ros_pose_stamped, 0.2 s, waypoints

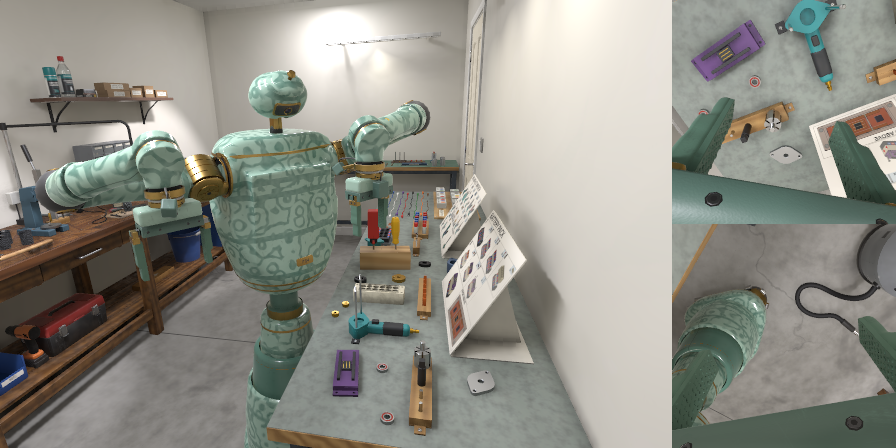R 328 -413 325, 0 0 -100, 0 -100 0, 110. L 431 4 329, -1 0 -100, -4 100 0, 75. Base. Camera 1080 -610 613, -75 59 -29, 63 78 -4
right_pose: {position: {x: 0.3283, y: -0.4128, z: 0.3249}, orientation: {x: -1.000, y: 0.000, z: 0.001, w: 0.002}}
right_gripper: {position: 0.1100}
left_pose: {position: {x: 0.4310, y: 0.0038, z: 0.3293}, orientation: {x: 0.022, y: -1.000, z: 0.000, w: 0.003}}
left_gripper: {position: 0.0750}
base: {forward: 0.0000, left: 0.0000, turn_left: 0.000}

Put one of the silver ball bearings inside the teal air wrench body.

right_pose: {position: {x: 0.3281, y: -0.4127, z: 0.3250}, orientation: {x: -1.000, y: 0.000, z: 0.001, w: 0.002}}
left_pose: {position: {x: 0.4480, y: -0.0058, z: 0.2798}, orientation: {x: 0.044, y: -0.999, z: 0.000, w: 0.003}}
left_gripper: {position: 0.0620}
base: {forward: 0.0001, left: 0.0001, turn_left: 0.000}
